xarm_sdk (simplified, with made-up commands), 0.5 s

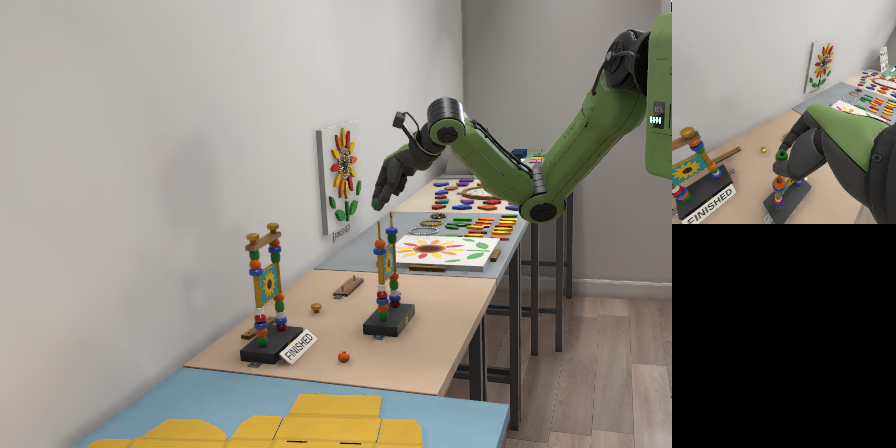R 498 -389 273, 50 2 -87, 6 -100 1, 6, tips 15 31 125, 16 60 126, 7 45 63, -11 42 56. Base. Camera 724 994 554, -10 -97 -22, -99 11 -6
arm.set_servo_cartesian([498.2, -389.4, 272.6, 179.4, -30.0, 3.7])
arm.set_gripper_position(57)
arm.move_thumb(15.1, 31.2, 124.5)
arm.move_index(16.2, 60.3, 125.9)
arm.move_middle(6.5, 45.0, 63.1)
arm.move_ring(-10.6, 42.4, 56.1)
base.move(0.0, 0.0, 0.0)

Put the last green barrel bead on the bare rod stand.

arm.set_servo_cartesian([498.0, -382.5, 260.3, 180.2, -30.0, 4.8])
arm.set_gripper_position(0)
arm.move_thumb(16.0, 41.4, 121.8)
arm.move_index(17.5, 49.9, 122.8)
arm.move_middle(6.5, 45.0, 63.0)
